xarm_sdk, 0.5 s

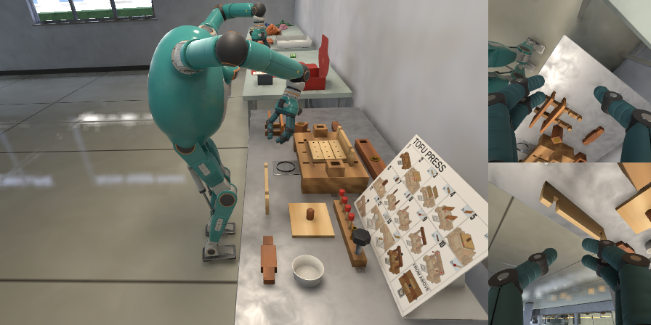R 328 -429 937, -38 -34 -86, 67 -75 0, 30, tips 0 -24 145, 12 23 147, -12 23 146. L 310 333 1067, 0 0 -100, 86 51 0, 60, tips 0 39 146, 12 -38 147, -12 -38 147. Base. Camera 233 -1416 1418, -2 86 -51, 100 0 -5
right.set_servo_cartesian([328.0, -428.6, 937.1, -180.0, 30.7, 41.7])
right.set_gripper_position(201)
right.move_thumb(0.0, -24.1, 145.5)
right.move_index(11.5, 23.1, 146.8)
right.move_middle(-11.5, 22.6, 146.5)
left.set_servo_cartesian([310.0, 332.9, 1067.1, -179.8, 0.0, 120.7])
left.set_gripper_position(406)
left.move_thumb(0.0, 39.1, 145.8)
left.move_index(11.5, -38.3, 146.5)
left.move_middle(-11.5, -38.2, 147.0)
base.move(0.0, 0.0, 0.0)

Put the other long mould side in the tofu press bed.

right.set_servo_cartesian([327.8, -429.0, 937.1, -180.0, 30.7, 41.7])
right.set_gripper_position(203)
right.move_thumb(0.0, -23.6, 145.5)
right.move_index(11.5, 23.2, 146.8)
right.move_middle(-11.5, 22.7, 146.4)
left.set_servo_cartesian([309.6, 332.5, 1067.3, -179.9, 0.0, 120.7])
left.set_gripper_position(409)
left.move_thumb(0.0, 39.0, 145.8)
left.move_index(11.5, -37.5, 147.2)
left.move_middle(-11.5, -37.7, 147.1)
base.move(1.1, 13.3, -2.4)
